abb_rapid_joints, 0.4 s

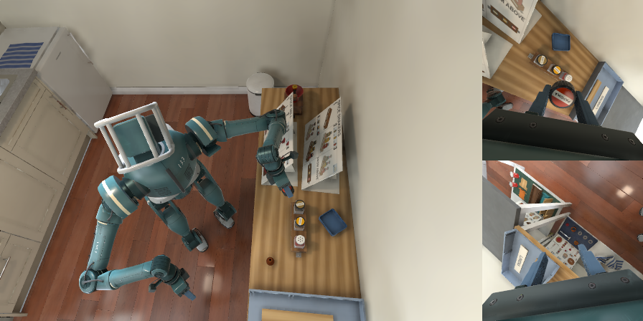R joints 54 54 -53 123 -126 93 145, 467 -229 992, 44 0 -90, -90 -2 -44, 60. L joints 88 61 -56 113 -102 107 112, 469 312 1177, 43 9 -90, 84 -40 36, 45. Torso joints 430. Base. Camera 734 -22 2192, -42 24 -87, 64 76 -10
T_ROB_R: MoveAbsJ [54.0,53.8,-52.9,122.9,-126.3,92.6,145.4], vmax, fine, tool0;
T_ROB_R: g_MoveTo 59.9;
T_ROB_L: MoveAbsJ [87.9,61.3,-56.0,112.9,-102.3,107.1,111.9], vmax, fine, tool0;
T_ROB_L: g_MoveTo 44.8;
Set_torso [430.3];
Set_base [0.0,0.0,0.0];

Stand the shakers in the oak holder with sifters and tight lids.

T_ROB_R: MoveAbsJ [54.1,53.8,-52.9,123.0,-126.3,92.7,145.5], vmax, fine, tool0;
T_ROB_L: MoveAbsJ [90.2,62.0,-58.6,112.9,-101.3,105.9,112.1], vmax, fine, tool0;
T_ROB_L: g_MoveTo 34.9;
Set_torso [429.5];
Set_base [-0.5,0.4,0.0];
